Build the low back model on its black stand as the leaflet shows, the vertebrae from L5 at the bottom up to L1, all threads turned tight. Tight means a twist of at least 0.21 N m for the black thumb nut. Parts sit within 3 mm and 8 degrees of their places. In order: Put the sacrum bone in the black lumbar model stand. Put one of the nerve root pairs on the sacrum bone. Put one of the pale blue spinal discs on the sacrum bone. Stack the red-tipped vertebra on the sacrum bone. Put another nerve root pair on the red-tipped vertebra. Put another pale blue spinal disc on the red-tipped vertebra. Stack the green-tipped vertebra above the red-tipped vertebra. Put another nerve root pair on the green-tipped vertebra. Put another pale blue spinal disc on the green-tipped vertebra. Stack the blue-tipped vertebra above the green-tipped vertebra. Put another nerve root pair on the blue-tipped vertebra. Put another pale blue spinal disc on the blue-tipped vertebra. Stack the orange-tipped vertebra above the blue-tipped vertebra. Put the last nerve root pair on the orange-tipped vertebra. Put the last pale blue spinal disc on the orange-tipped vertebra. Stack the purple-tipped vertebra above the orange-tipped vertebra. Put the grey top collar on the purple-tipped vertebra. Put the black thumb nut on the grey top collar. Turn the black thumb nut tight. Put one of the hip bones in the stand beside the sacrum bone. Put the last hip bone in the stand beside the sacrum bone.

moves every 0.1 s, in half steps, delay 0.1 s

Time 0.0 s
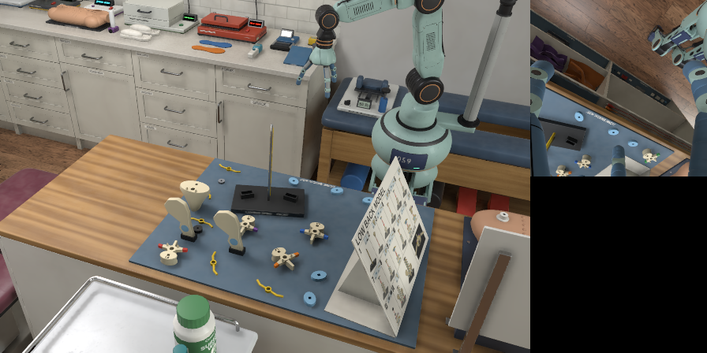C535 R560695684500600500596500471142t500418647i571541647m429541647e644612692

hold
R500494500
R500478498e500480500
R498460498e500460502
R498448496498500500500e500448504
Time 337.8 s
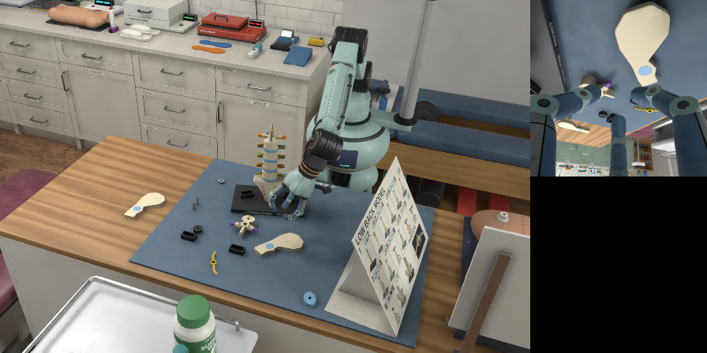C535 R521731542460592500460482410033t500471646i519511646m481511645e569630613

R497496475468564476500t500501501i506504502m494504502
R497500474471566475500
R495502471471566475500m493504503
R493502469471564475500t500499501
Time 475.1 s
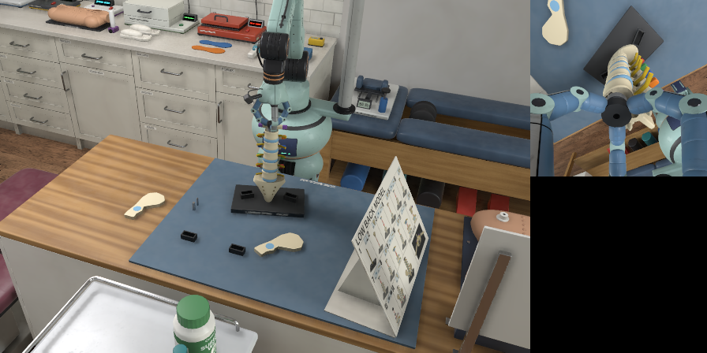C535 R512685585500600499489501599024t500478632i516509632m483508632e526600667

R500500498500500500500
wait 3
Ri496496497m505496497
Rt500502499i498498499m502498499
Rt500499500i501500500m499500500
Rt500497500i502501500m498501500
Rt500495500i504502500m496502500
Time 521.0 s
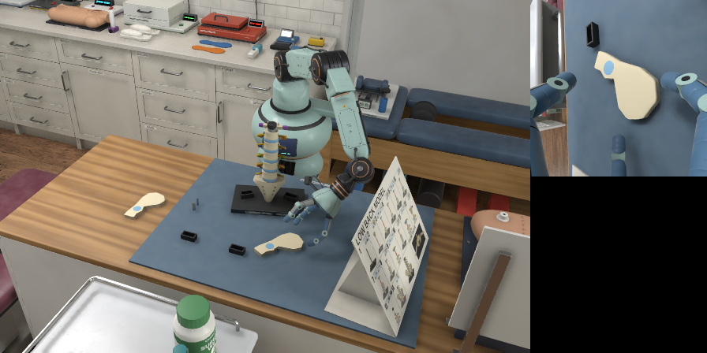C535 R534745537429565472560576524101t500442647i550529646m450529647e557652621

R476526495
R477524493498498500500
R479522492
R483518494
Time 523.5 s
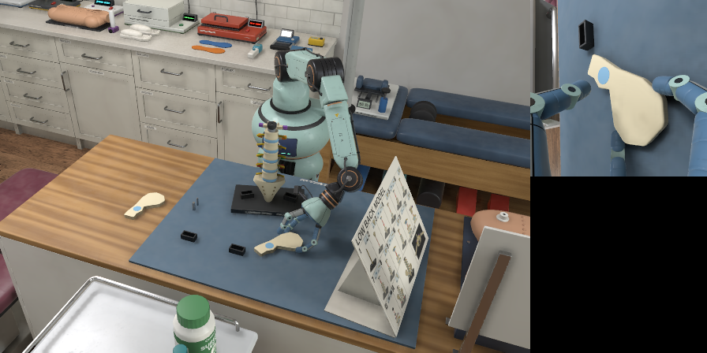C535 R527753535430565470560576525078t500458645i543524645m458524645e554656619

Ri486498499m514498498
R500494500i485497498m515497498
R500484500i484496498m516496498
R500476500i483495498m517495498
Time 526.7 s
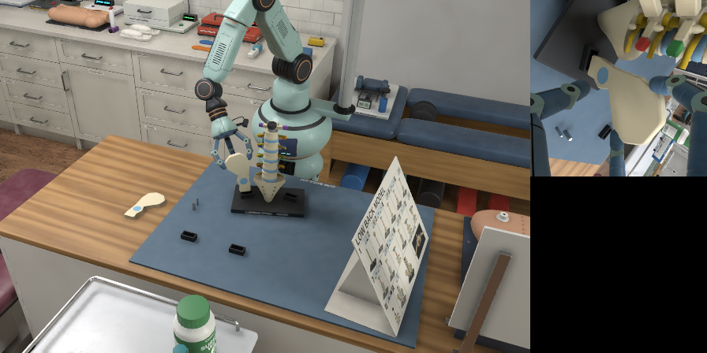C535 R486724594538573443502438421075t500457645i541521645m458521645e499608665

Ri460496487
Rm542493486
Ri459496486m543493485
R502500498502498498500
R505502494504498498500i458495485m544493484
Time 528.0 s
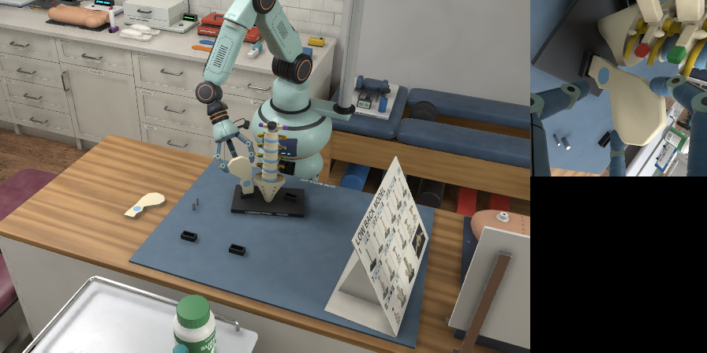C535 R487725592540575447503441419075t500457645i541522645m458522645e499609663

R500506500i454495484m546495484
R500508500
R500500500i454495484
Ri453494483
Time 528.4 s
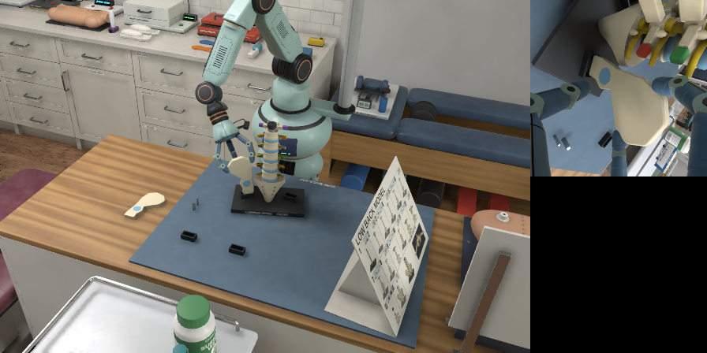C535 R487726593540575447503441419077t500457645i542524645m459524645e498610663

hold
hold
hold
hold
R500492500
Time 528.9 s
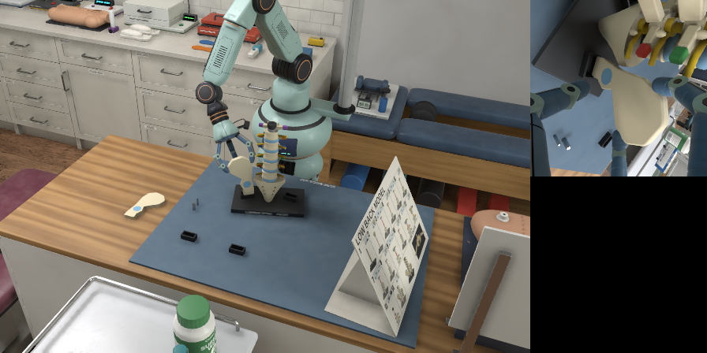C535 R487726592540575447503441419077t500457645i542524645m459524645e498609663

R500486500
hold
R500496500m545492484
hold
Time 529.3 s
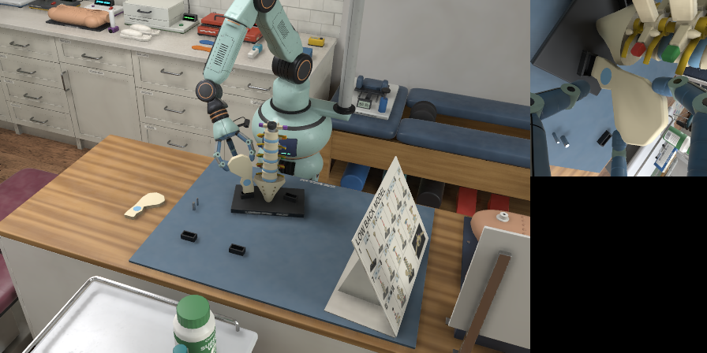C535 R487724592540575447503441419077t500457645i542524645m459524645e499609664

hold
hold
R498502502504498502500
R496504504508498503500
hold
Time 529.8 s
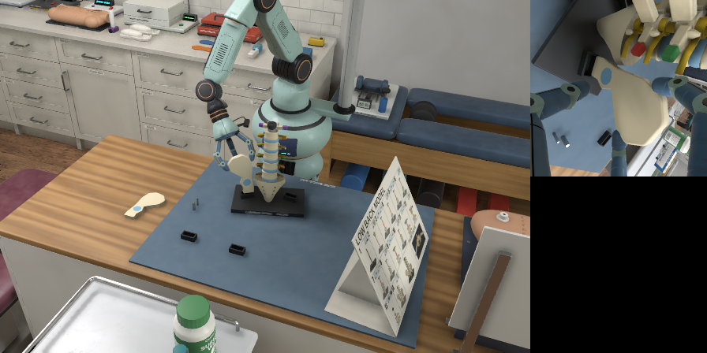C535 R487724593540576448504442418077t500457645i542524645m459524645e499608664

R500504502
R502506502
R500506500
R500504500
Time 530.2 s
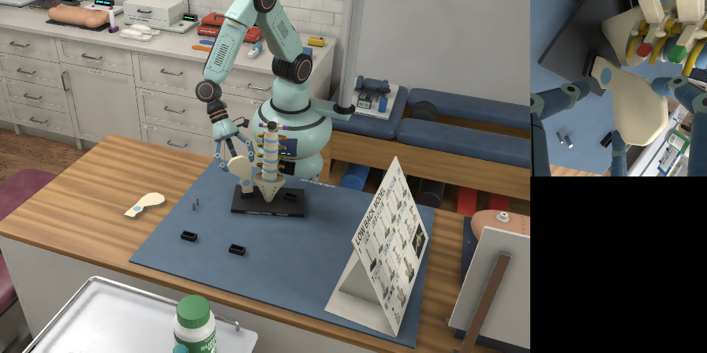C535 R487725593540577450504444417077t500457645i542524645m459524645e499609663

R500504500
R500504500
R500506500m544492484
R500506500
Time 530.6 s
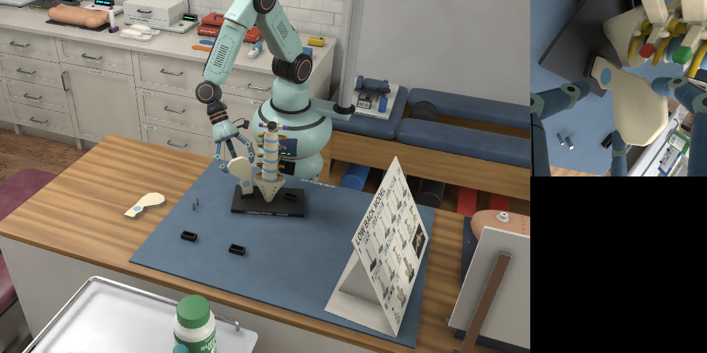C535 R487726593540577450504444417077t500457645i542524645m459524645e499609663

R500506500
R502508500500500502500
R502510500
R502508500500500502500
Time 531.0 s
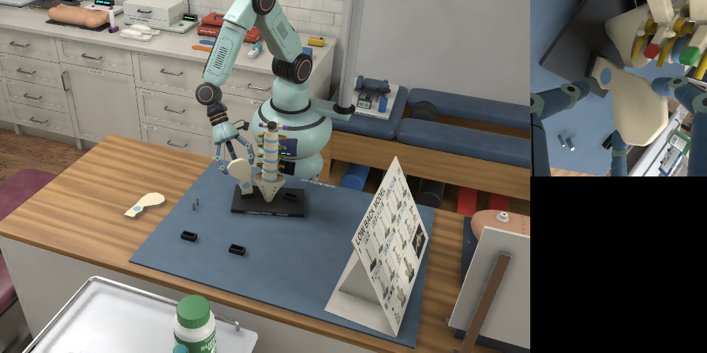C535 R487728593539577450505444417077t500457645i542524645m459524645e498610662

R500508500500500502500m544491484
R500506500
R500506500i454493483
R500504500
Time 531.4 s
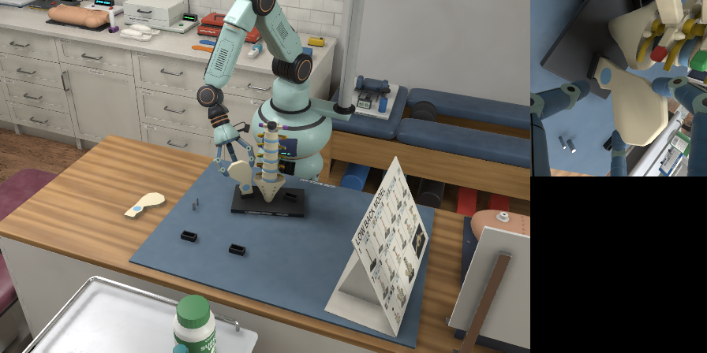C535 R487730593538578450506444417076t500457645i541524645m459524645e498610661

R500506502
hold
R500500500
hold
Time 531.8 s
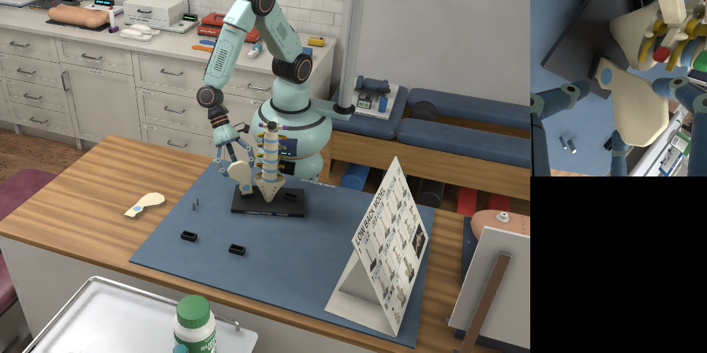C535 R487730593538578450505444417077t500457645i541525645m459524645e498611661

hold
hold
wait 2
R502498500498500504500i455492484m545492484
R502498500497500508500
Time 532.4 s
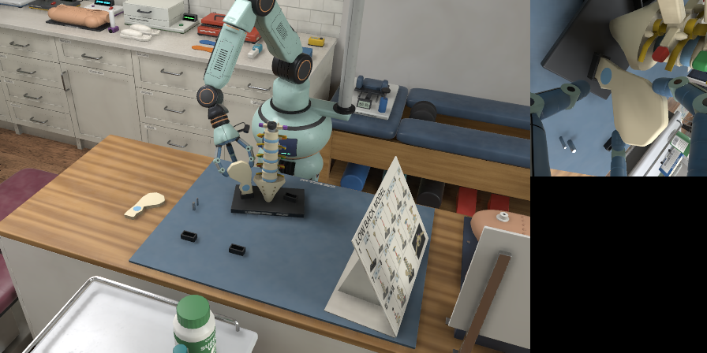C535 R487730593538578450505444417077t500457645i541525645m459524645e498611661

R500498500
Ri455491484
R498500500500500502500
hold
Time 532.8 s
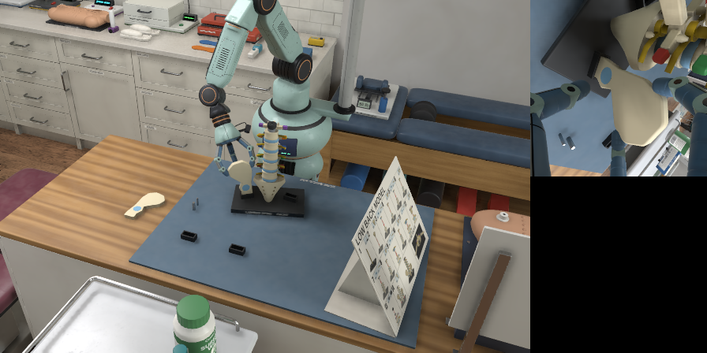C535 R487730593536578449507443418076t500457645i542525645m459523645e499610662

Rm545493484
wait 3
R498500498
Ri455490484
hold
hold
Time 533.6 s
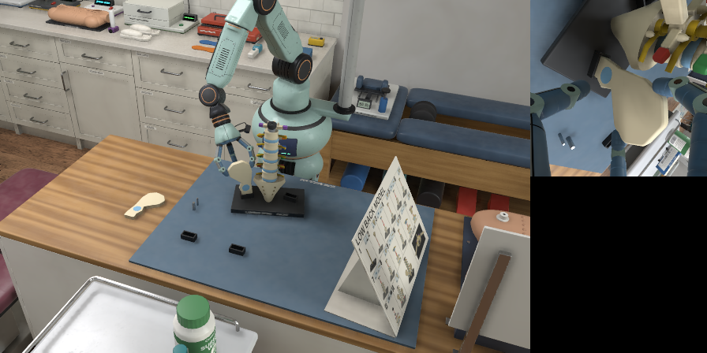C535 R487730593536578449508443418076t500457645i542525645m459523645e499610662

Rt500495502i458493488m542496488
hold
Rt500496501i459493489m542497489
hold
Rt500497500i460494490m539498490
R500502502t500497500i460493490
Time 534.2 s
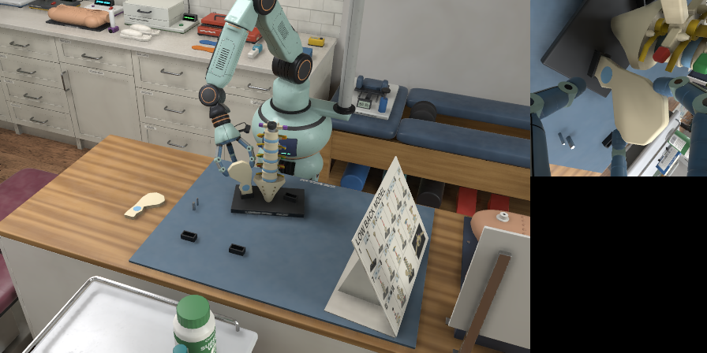C535 R487730593535579449508443418081t500452647i542526646m459524646e499610662

Rt500495500i463495492m536499491
R498502502m535499492
Rt500495500i466495493m531501493
R498502500t500496500i467495494m530501494
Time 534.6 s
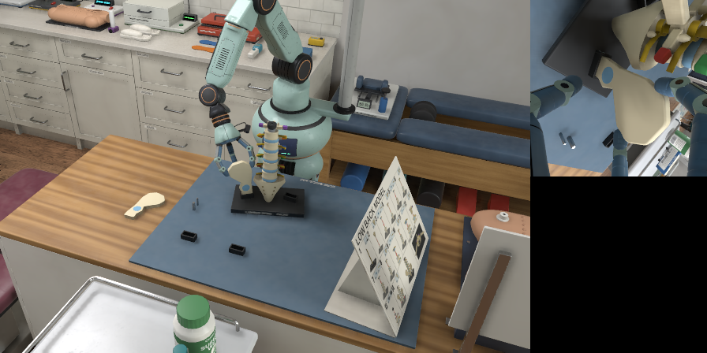C535 R487730593535579449508443418085t500448647i543527646m460526647e499610662

R498502500i468495494m529500494
Ri469494495m527500495
Rt500498500i471495496m524501495
R498502498i473495496m523501496
Ri474495496m521502496
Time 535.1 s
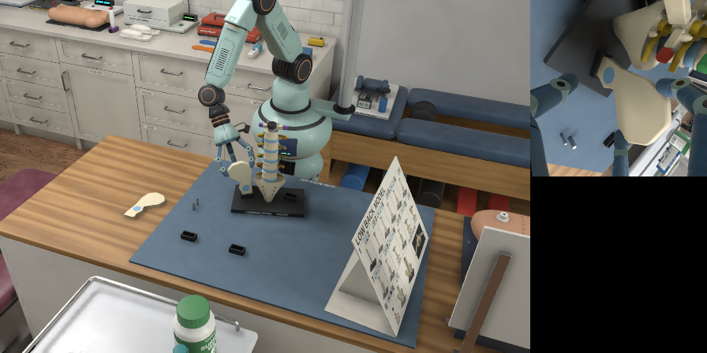C535 R486730594536578449508443418089t500444647i543529647m459528647e498610662

R498500500i475495497m519502497
Ri476495497m518502497
Ri477495497m516502497
Ri479495497m514503497
Ri480495498m513503498
Ri482495498m512503498
Ri483495498m510503498
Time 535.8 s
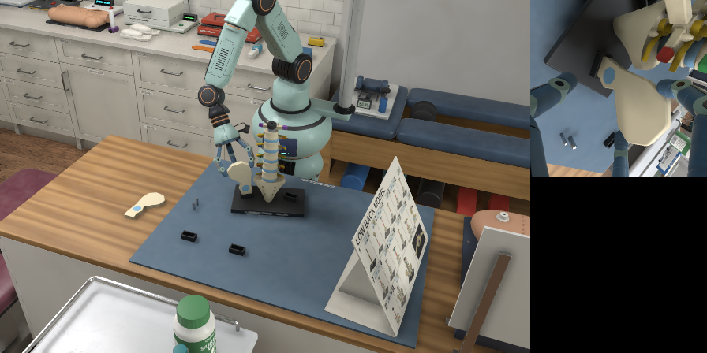C535 R486730593536579449508444418092t500442647i542531647m458529647e498610662

Ri484495498m509503498
Ri486495499m508503499
Ri487496499m507503499
Ri489496499m506503499
Ri491496499m505503499
Ri492496500m504502500
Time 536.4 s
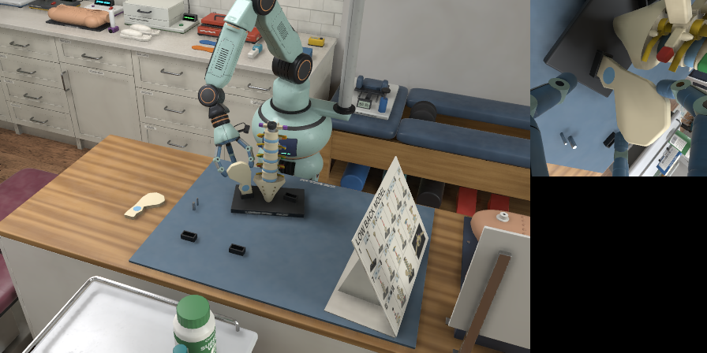C535 R486730593536579449508443418092t500442647i542530647m456530646e498610662

Ri494496500m503502500
Ri495496500m502502500
Ri497496500m501502500
Ri498496500m500501500
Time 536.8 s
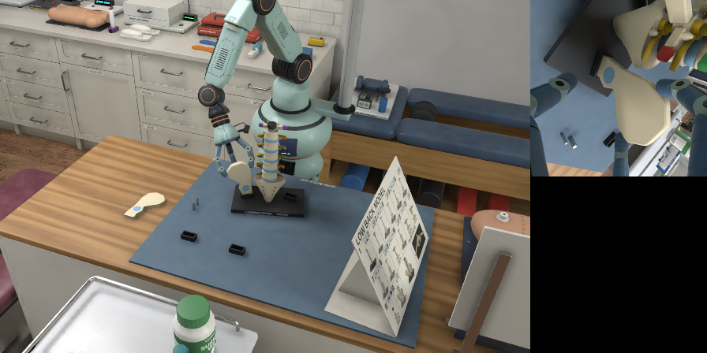C535 R486730593535579449508443418093t500442647i542529647m455531647e498610662

Ri500496500m499501500
Ri501497500m499501500
Ri502498500m498500500
Ri503500500m496498500
Ri505503500
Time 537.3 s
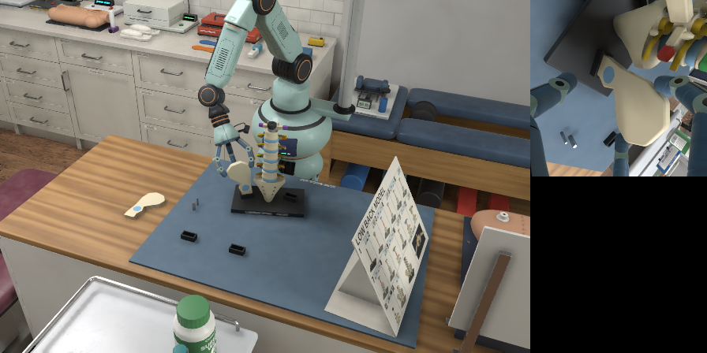C535 R486730593535579449508443418094t500442647i544525647m454531647e498610662

Ri505503500
Ri504503500
Rm499500500
hold
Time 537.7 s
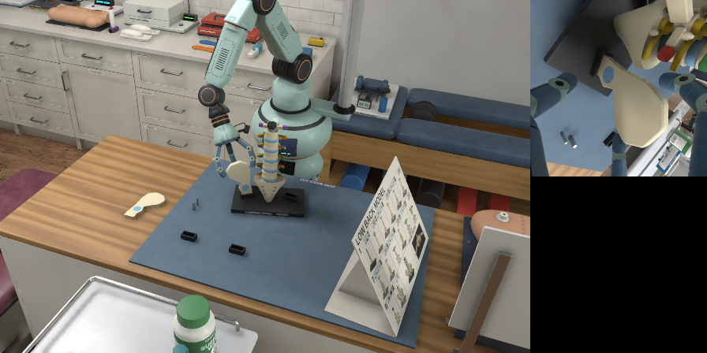C535 R486730593535579449508443418100t500442647i550529647m450529647e498610662

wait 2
R491484511
R480466522500504498500
R465456528503518492500
R450456531506532485500t500499500m499500500
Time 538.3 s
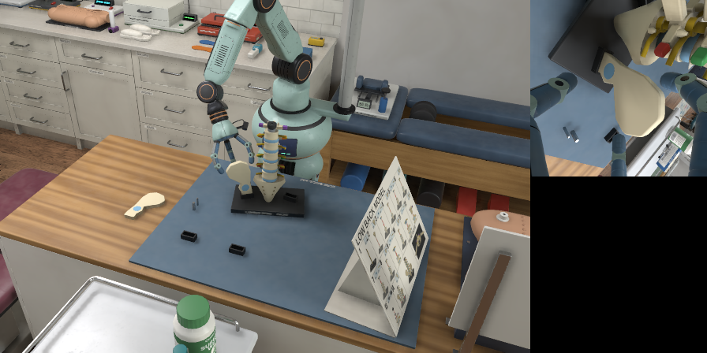C535 R484727596535578449507443418100t500442647i550529647m450529647e499608665

R438464530509552477500
R433474525511566469500
R429480521510572465500
R426484514506574464500
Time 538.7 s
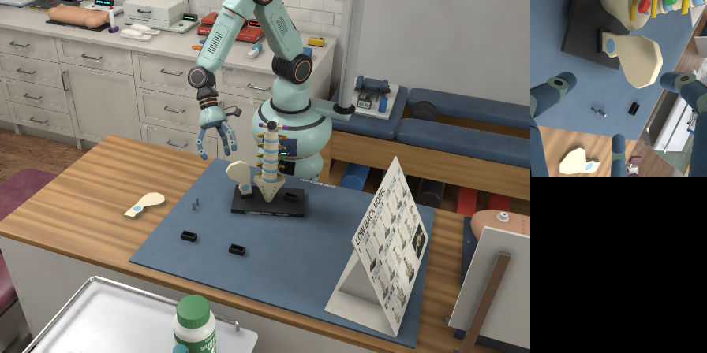C535 R471719602528577442467451419101t500442647i550529647m450529647e499605673

R425490508504574464500
R422496500504574462500
R420502493502572462500
R419506489498572460500
